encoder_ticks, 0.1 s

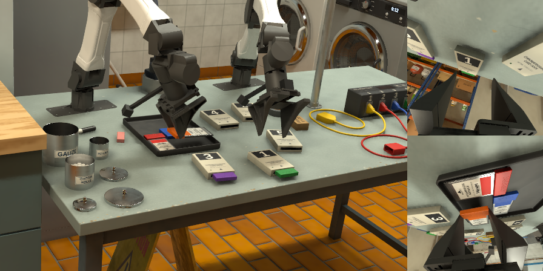R joints 7 15 104 53 62 -72, 404 -215 50, 7 47 -88, -99 15 0, 53. L joints 33 45 60 35 97 24, 552 -16 68, 59 -24 -77, 17 97 -18, 75. Camera 1700 -1182 714, -71 59 -38, 60 79 10
2128,2218,3234,2649,2758,1224,53,2423,2564,2731,2447,3150,2325,75

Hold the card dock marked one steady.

2128,2218,3234,2649,2758,1224,48,2433,2608,2675,2462,3159,2346,75
